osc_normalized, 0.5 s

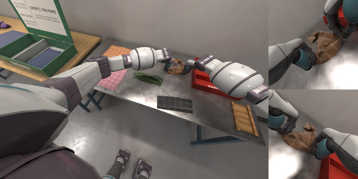R 859 -144 48, 1 0 -100, 99 12 1, 0, tips 22 52 152, 32 70 155, 6 65 152. L 865 22 20, 2 -1 -100, -99 14 -2, 0, tips 22 -53 150, 32 -69 154, 6 -65 152. Base. Head 24 57. Camera 155 29 671, 49 22 -84, 41 -91 0

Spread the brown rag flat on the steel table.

[0.017, -0.005, 0.064, 0.000, 0.000, 0.000, 1.00, 0.000, 0.000, 0.000, 0.000, 0.000, 0.000, 0.000, 0.000, 0.000, 0.017, 0.005, 0.132, 0.000, 0.000, 0.000, 1.00, 0.000, 0.000, 0.000, 0.000, 0.000, 0.000, 0.000, 0.000, 0.000, 0.000, 0.000, 0.000, 0.000, 0.000]
